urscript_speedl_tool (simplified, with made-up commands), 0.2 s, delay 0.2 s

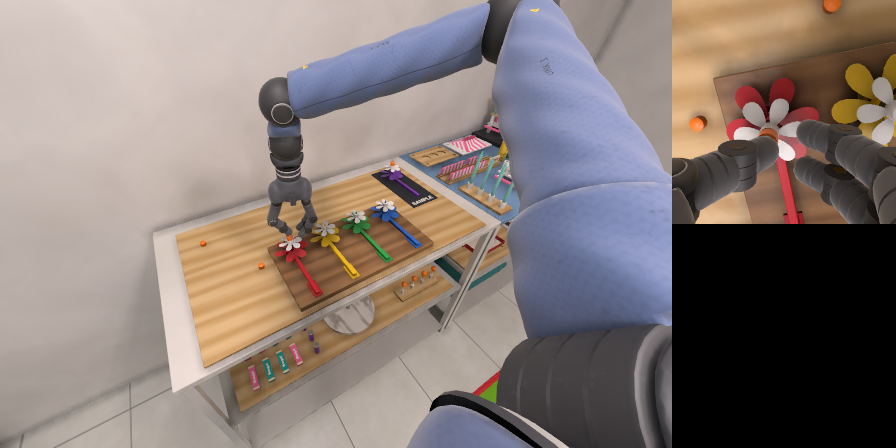R -122 538 590, -3 100 0, 96 3 27, 12, tips 0 -15 174, 15 19 178, -15 19 178. Base. Head -28 41. Camera 660, 0 66 75, 100 0 0

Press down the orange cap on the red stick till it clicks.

speedl(in_tool([-0.003, 0.000, -0.020, 0.00, 0.00, 0.00]), a=5)
rq_move(206)
set_thumb([0.000, -0.011, 0.000])
set_index([0.000, 0.000, 0.000])
set_middle([0.000, 0.000, 0.000])
set_base([0.000, 0.000, 0.00])
set_head([0.00, 0.00])
